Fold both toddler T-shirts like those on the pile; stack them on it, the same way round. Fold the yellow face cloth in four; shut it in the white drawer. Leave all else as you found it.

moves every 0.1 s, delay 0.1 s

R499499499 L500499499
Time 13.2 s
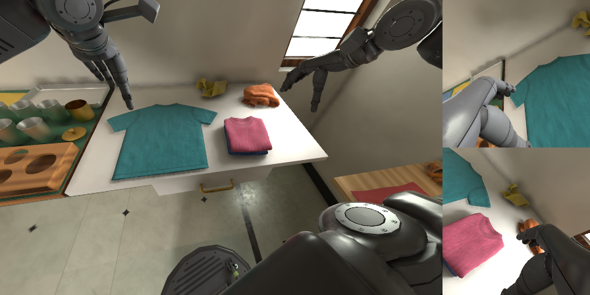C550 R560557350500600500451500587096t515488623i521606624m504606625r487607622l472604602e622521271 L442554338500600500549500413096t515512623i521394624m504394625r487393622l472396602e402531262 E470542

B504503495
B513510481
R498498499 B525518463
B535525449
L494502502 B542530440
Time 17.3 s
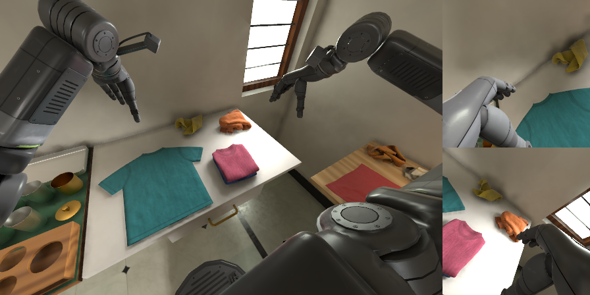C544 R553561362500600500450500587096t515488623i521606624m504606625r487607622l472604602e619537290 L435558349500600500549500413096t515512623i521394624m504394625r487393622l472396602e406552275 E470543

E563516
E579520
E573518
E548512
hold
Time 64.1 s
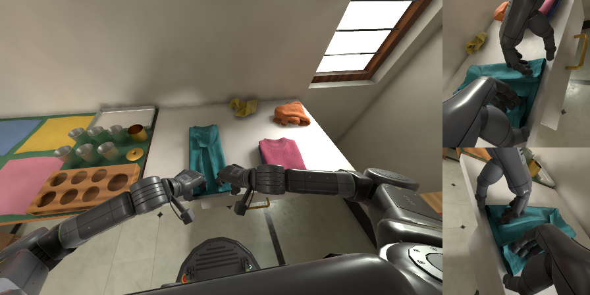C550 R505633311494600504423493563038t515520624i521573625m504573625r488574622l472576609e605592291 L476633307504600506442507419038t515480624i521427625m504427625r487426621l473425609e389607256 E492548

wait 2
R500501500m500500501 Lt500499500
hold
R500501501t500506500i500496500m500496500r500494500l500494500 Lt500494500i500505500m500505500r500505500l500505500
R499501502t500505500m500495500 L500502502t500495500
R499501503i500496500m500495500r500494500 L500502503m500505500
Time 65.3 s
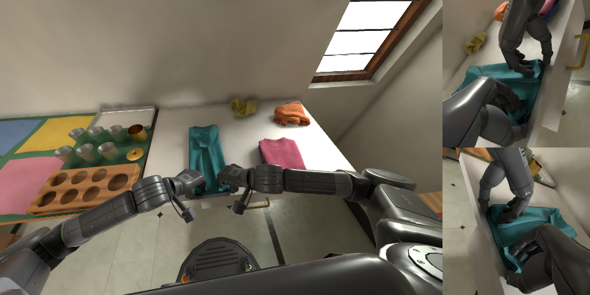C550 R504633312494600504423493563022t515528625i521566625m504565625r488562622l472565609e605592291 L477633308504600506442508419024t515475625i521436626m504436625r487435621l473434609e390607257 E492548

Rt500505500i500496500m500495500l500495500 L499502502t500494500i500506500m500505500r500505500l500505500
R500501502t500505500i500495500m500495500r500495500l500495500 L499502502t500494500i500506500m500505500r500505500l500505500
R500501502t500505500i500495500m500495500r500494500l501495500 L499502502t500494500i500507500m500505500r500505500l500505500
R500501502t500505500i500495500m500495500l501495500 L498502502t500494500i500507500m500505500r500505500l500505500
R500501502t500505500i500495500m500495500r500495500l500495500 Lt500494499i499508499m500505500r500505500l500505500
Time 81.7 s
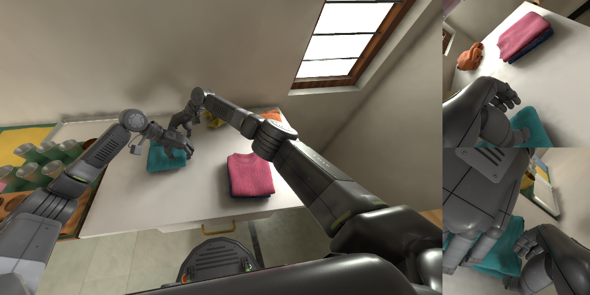C550 R453624369495600500400495500042t515519625i521576625m504575626r488575622l473578609e535574318 L458624340500600500401500486041t515481624i521425625m504424625r488424622l472423609e394593276 E492548

R502509499e499500500 L502509498
R502510499 L502511498500500501500
R502510500500500501500 L501512499500500502500
R501511499e497502498 L502511499
R501511499e498501498 L502511499500500501500
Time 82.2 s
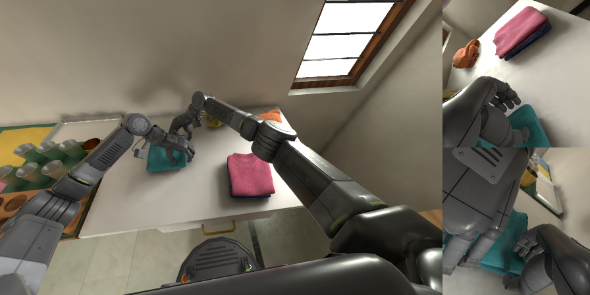C550 R453629369494600500400494499042t515519625i521576625m504575626r488575622l473578609e534575317 L458629339498600500401498486041t515481624i521425625m504424625r488424622l472423609e395595275 E492548

R502509499e498501498 L502510498500500501500
R501507498500500501500e499501499 L501508499
R502505499e499500500 L501505499
Ri501500500e499500500 L501505499
Lt501500500
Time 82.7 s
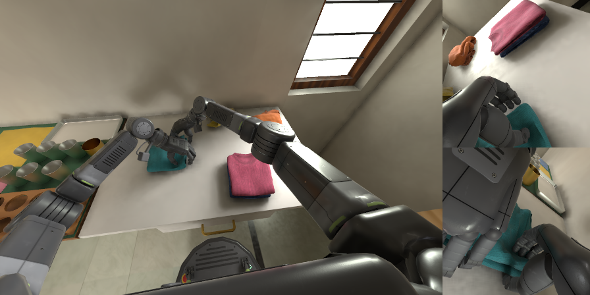C550 R453632370492600500400492500042t515519625i520576625m504575625r488575622l473578609e534575318 L458632340497600500401497486042t514482624i521425625m504424625r488424622l472423609e395596276 E492548

Ri501499500 L500504499499500500500
hold
hold
L501504498
hold
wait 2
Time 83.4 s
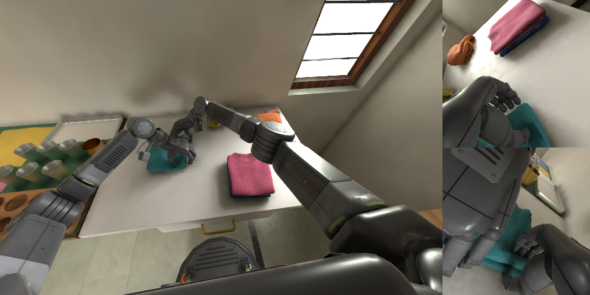C550 R453632370492600500400492500042t515519625i521576625m504575625r488575622l473578609e533575318 L458632340496600500401496486042t515482624i521425625m504424625r488424622l472423609e395596276 E492548

Rm499501500
Lt501500501
R501502499t500505499i500497500m500497500r500496500l500497500 L500504498500500500500t501497501i500503500m500504500r500504500l500504500
R499502499500500501500t500506499i500496500m500496500r500494500l500495500 L499503498499500504500t500496500i500505500m500505500r500505500l500506500
R498502499500500502500i500496500m500496500 L497503498498500508500t500495500m500505500r500505500
R498502499500500502500t500504500i500496500m500496500r500494500l500495500 L497503499499500507500t501495500i500505500m500505500r500505500l500506500
R499501499500500502500i500496500m500496500r500494500l500495500e500498500 L498502498499500504500i500505500m500505500r500505500l500505500
R499501499i500496500m500496500r500494500l500495500 L498501498t501497500m500505500r500505500l500505500
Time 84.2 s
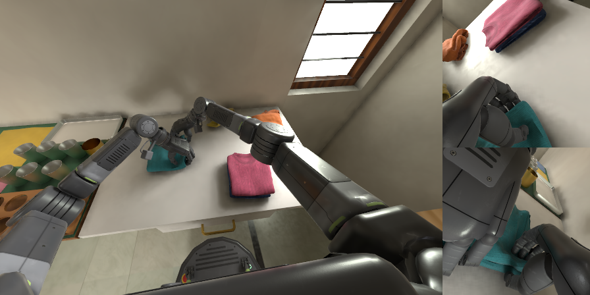C550 R452633370489599500401489500030t515525624i521570625m504569625r488567622l472571609e533576317 L457632339487599498402486486029t515476624i521432625m504432625r488432622l472431609e396594278 E492548

R499501499500500501500t500503500i500497500m500496500r500494500l500495500 L497501498499500501500t500496500i500505500m500505500r500505500l500505500
R498501499500500502500t500504500i500496500m500496500r500494500l500495500 L497501498500500502500t500496500i500505500m500505500r500505500l500505500
R498502499m500496500r500494500l500495500 L497501498500500503500t501496500i500505500m500505500r500506500l500505500
R499502499500500502500t500504500i500497501m500496501r500494499l500495500 L498502498499500503500t501496500i500505500m500506500r500506500l500505500
R499502498500500502500t499504500i500497500r500494499l500495500 L497502499499500503500t501496500i500505500m500506500r500506500l500505500
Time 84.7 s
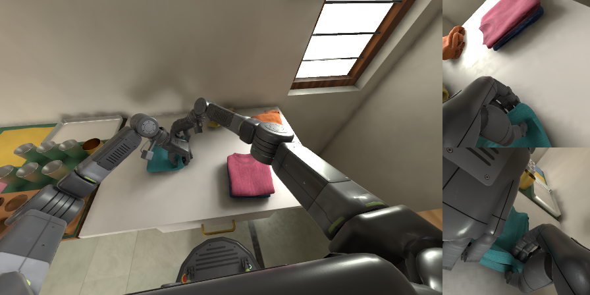C550 R450633370486599500401486500021t516528624i521565625m504564625r488559622l472563609e533576317 L455632339483599498402483486018t514471624i521438626m504438626r488439622l472438609e396594278 E492548

R499502499500500502500t499505500i500496500m500496500r500494500l500495500 L497501499499500503500t501496500i500506500m500506500r500506500l501505500
R498502499500500502500t499505500i500495500m500495500r500495500l500495500 L497501499t501495500i500506499m500507499r500506500l501505500
R498502499500500503500t500505500m500495500r500495500l500495500 L497501498499500503500t500495500i500507499m500507499r500506500l500505500
Rt500506500i500496500m500495500r500494500l500495500 L497501498t500494500i500507500m500507499r500506499l500505500
R500502499t500506500i500495500m500495500r500495500l500494500 L498501498500500502500t501498500i500506500m501507499r500507499l500505500
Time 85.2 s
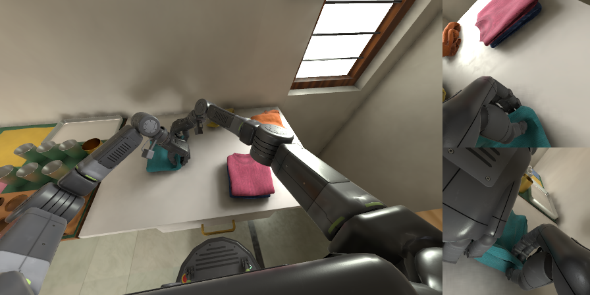C550 R449632370481598500402481500011t515532625i521560625m504558625r488551622l472556609e533577317 L454632339479598497403478486009t514469625i521444626m503446626r487448622l472446609e396593279 E492548

Rt500507499i500495500m500495500l500494500 Li500508499m501507499l500505500
Rt500508499i500494500m500495500l501495500 Lt501493498i500505498m501503498
Rt500503499i500493499m500494499 Lt503474492i499513495m500506496
Ri500492499m500498499 Lt505459482i498520491m501509494
Rt500507498i500495499m500498499 Lt507452474i497524487m501513492
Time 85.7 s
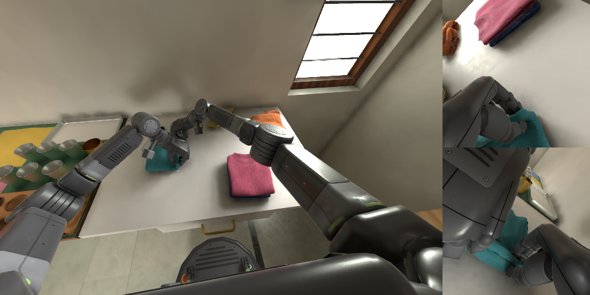C550 R449632370481598500402481499007t516532626i522555627m504554626r488548622l473549609e533577317 L454632339478598497403478486003t514467625i521450625m504449625r487451622l472451609e396593279 E492548

Rt502525492i499488495m500494497 Lm501513493
R502503498500500500500t504540482i498480490m501490495 L500502499i498524487
Rt506548473i497475487m501487493
R501503499 Lt507455475i497525487m500514493
hold
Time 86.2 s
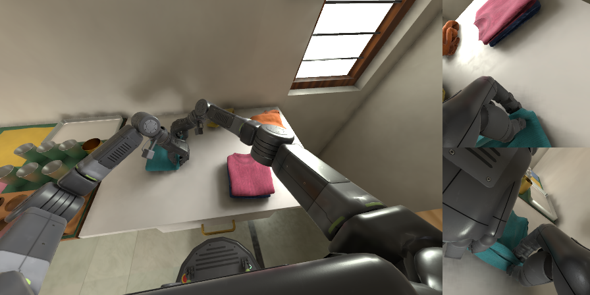C550 R449632370481598500402481499003t515536625i521555626m504554626r488549622l473549609e533577317 L454632339478598498403478486001t514465624i521449626m505448626r487451622l472451609e396593279 E492548

R501503499
Rm501486493 Lt507455474i497527486m504515492
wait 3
Lt507454474
hold
hold
R500497498500500499500 L498495499499500499500
R498489498500500498500 L497488498500500498500i497527486
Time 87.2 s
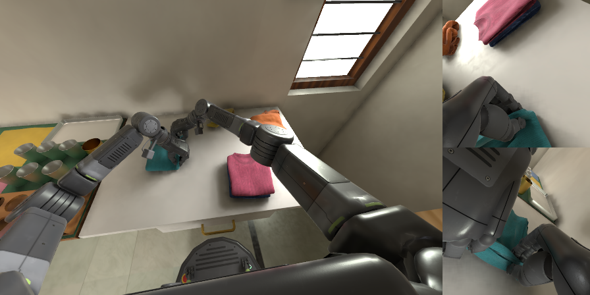C550 R449632370481598500402481499003t515537625i522555626m503554626r488549622l473549609e533577317 L454632339478598497403478486001t514465624i521449626m502449626r487451622l472451609e396592279 E492548

R496479498500499497500 L496478498500499496500
R495470497500498496500i497474487e496478504 L496471497501499495500
R496466496500498496500e496475505 L496467496501500494500
R498466496500499496500 L497467496501500494500
R499466496500499496500 L499466496501500494500e492488500
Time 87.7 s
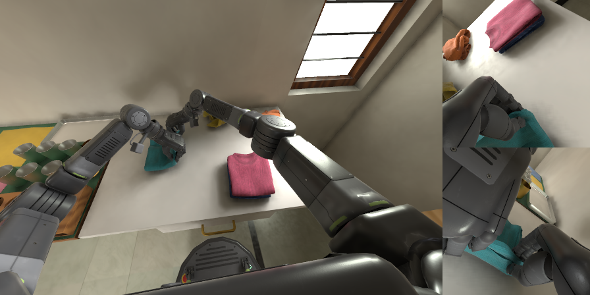C550 R447621369486599500401486497003t515537625i522555626m503554626r488549622l473549609e533568319 L452621338486599498402486486000t514463624i521448626m501448627r487452622l472451609e392589278 E492548

R501465496500499495500 L501466496501500494500
R502465495500499495500 L501465495501500494500
R503464493500500495500 L502465493500500493500
R505466492500500495500 L503466492500500493500
R506468492500500495500 L505469491501500493500
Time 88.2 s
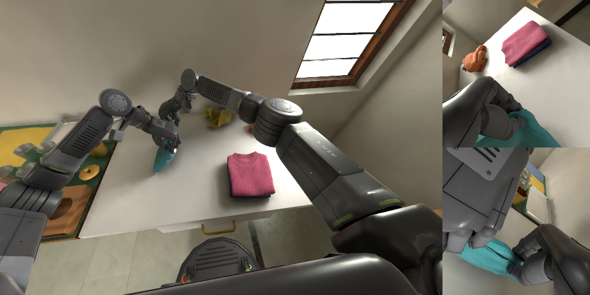C550 R448604366495600500400495496003t515537625i522555626m503554626r488549622l473549609e534557320 L452604335497600499401497486000t513463624i521448626m501448627r487452622l472451609e389584278 E492548

R509473491500500495500 L507474490501501494500
R511478491500501496500 L509478489501501494500
R517482490500501496500e520485503 L515482489500501495500
R523483489500502497500 L521484488500501495500
R530486487500502497500 L527486487500502496500
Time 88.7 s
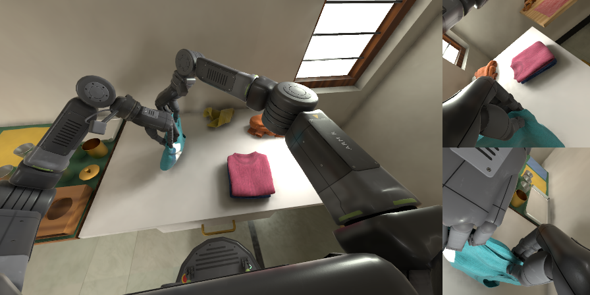C550 R453592362503600500400503497003t516537625i522555626m503554626r488549622l473549609e542549322 L457592331508600501401508487000t513463624i522448626m501448627r487452622l472451609e389583278 E492548

R533488487500501497500 L530488486501502496500
R530492488500501497500 L527492488501501497500
R523495491 L521496491500501497500
R513498495 L511498494
R505499498
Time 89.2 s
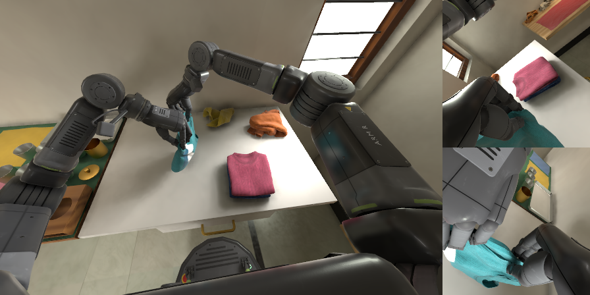C550 R466588357506600501400506500003t515537625i522555626m503554626r488549622l473549609e555546323 L469588326513599502401514489000t512463624i522449626m501448627r487452622l472451609e392584281 E492548

hold
hold
L501499499
hold
hold
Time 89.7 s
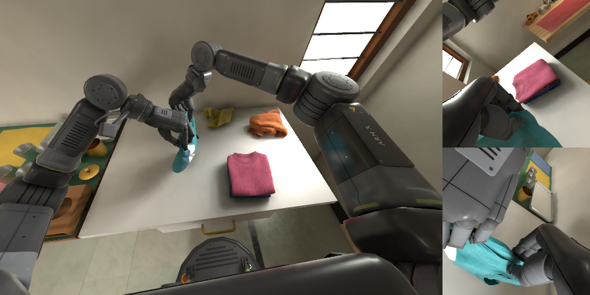C550 R467588357507600500400507500003t516537625i522555626m503554626r488549622l473549609e556546323 L470588326514599501402514490000t512463624i522449626m501448627r487452622l472451609e392585281 E492548

hold
hold
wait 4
R508498497 L508498497
R517496495500500499500 L516497495500500499500
R528495493500501499500e527493497 L527496492
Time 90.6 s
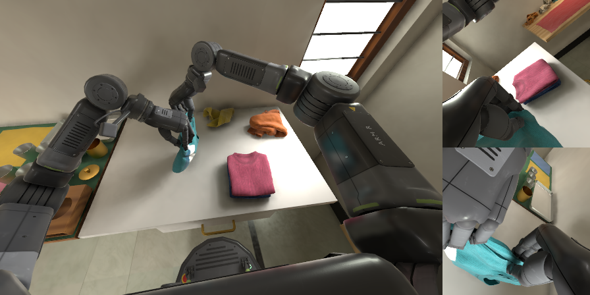C550 R468588356507600500400507499003t515537625i522555626m503554626r488549622l473549609e559546323 L471588325514599501402514490000t512463624i522449626m501448627r487452622l472451609e394585282 E492548

R535494491 L534495491501501498500
R539494490 L538494490
R540496490500500499500 L539495489500501498500
R540496491 L538495490500501498500
R539496491499501498500 L537496490500501498500
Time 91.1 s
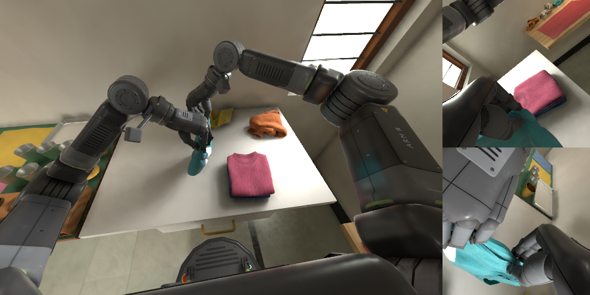C550 R485586353508600501400508500002t515537625i522555626m503554626r488549622l473549609e576545320 L488586321517599501402517491000t512463624i522449626m501448627r487452622l472451609e403586288 E492548

R539497491 L537496491500501498500
R539497491e532497487 L538497491500501498500
R539498492500500499500e531497486 L538498491500501498500
R538498492 L537498492501501498500
R538499493500501499500 L537499492
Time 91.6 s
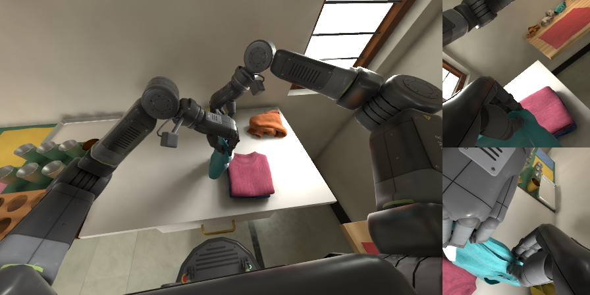C550 R505585349510600500400510501002t515537625i522555626m503554626r488549622l473549609e593545313 L507585317520598501402520493000t512463624i522449626m501448627r487452622l472451609e415586295 E492548

R539498493 L538499493500500498500
R540499493 L539500493
R541500493 L540499493
R540500494 L540500493501501499500
R539501494 L539501493501501498500
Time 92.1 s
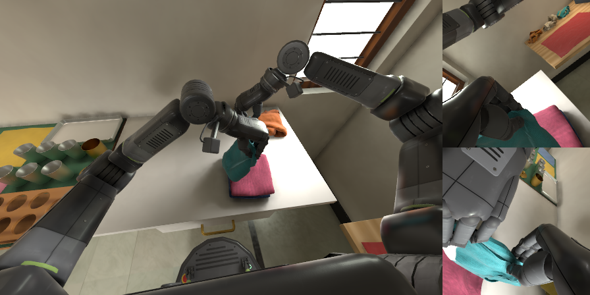C550 R525585346510600500400510502002t515537625i522555626m503554626r488549622l473549609e607547302 L527585314521598501403521493000t512463624i522449626m501448627r487452622l472451609e431585300 E492548

R538501494500501499500e523501477 L537501494e527493506
R536502494e522500477 L536502493e521484508
R534503494 L534504494500500499500e515477509
R531506494 L530507494e512477508
R524510495 L523510495500500498500e508481506
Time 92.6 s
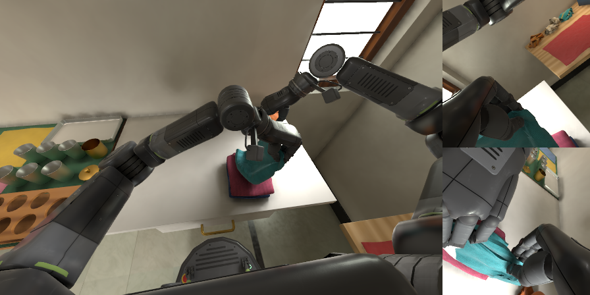C550 R544587343510599500401510503002t515537625i522555626m503554626r488549622l473549609e617549291 L545587312523597501403523494000t512463624i522449626m501448627r487452622l472451609e441577304 E492548

R516513496 L516512496e505487504
R507509497 L507508497e502493502
L501503498
L498499499500500500500
hold
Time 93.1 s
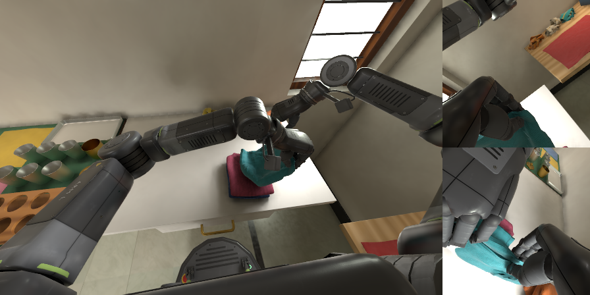C550 R550592342510599500401510503002t515537625i522555626m503554626r488549622l473549609e620550288 L551592311524597501403524494000t512463624i522449626m501448627r487452622l472451609e442574305 E492548

L499499499
hold
hold
R498498499 L498499498
R497498499
hold
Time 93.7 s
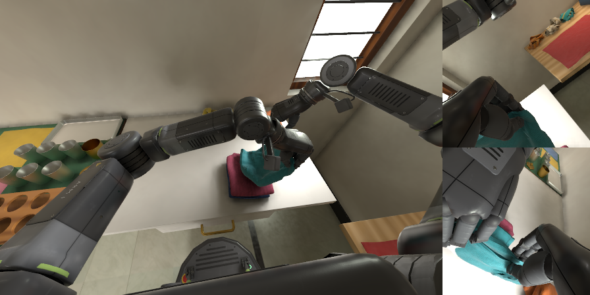C550 R549592342510599500401510503002t515537625i522555626m503554626r488549622l473549609e620550288 L551592311524597501403524495000t512463624i522449626m501448627r487452622l472451609e441574305 E492548

hold
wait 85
R500498499500500498500 L500498499500500497500
R501496500500500496500 L501496499501500495500e495499501
R503494500500500493500 L502494499501500492500e491497501
R504492499500500491500 L503493498501500489500e491502499
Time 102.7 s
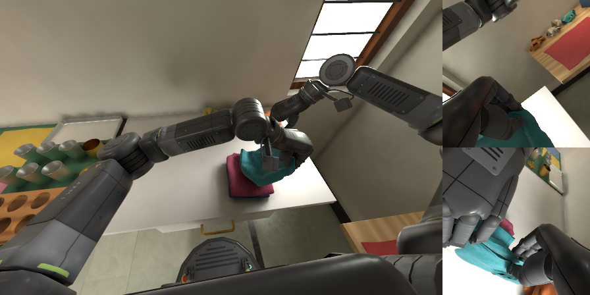C550 R550591342514599500401514503002t515537625i522555626m503554626r488549622l473549609e619549290 L552591311528596502404528495000t512463624i522448626m501448627r487452622l472451609e439573305 E492548

R504491499499500490500 L504492498500500488500
R504491499499500489500 L504493498500500488500t509457475
R504492499500500489500 L504492499501500488500
R504492499500500490500 L504492499501500488500
R504492499500500490500 L504492499501500487500
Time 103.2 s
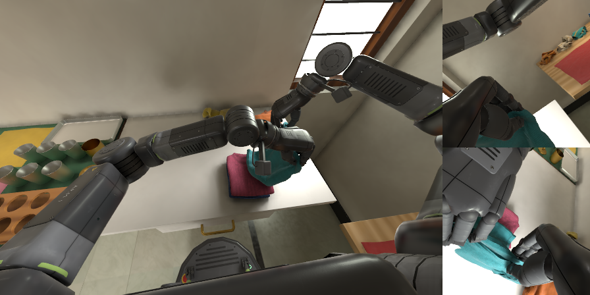C550 R553587342531595499405531503002t516537625i522555626m503554626r488548622l473549609e616546293 L555587311547588503412547495000t512462624i522449626m501448627r487452622l472451609e436580303 E492548

R505492499500501490500 L504493499501500488500
R503492499500500492500 L503494499501500490500
R502494499500500494500 L502495499500500493500
R501496499500500496500 L501497499500500496500
R500498499
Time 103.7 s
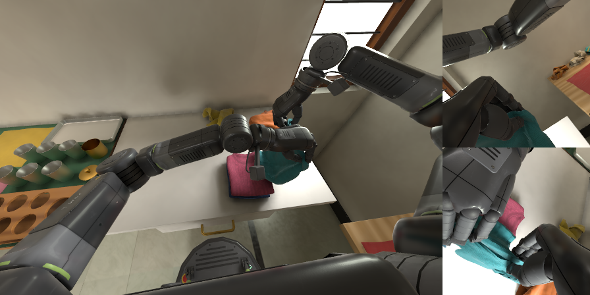C550 R556584342543590499410543503002t516537625i522555626m503554626r488548622l473549609e613543296 L557584311561579503421561496000t512462624i522448626m501448627r487452622l472451609e436586300 E492548

hold
hold
hold
hold
hold
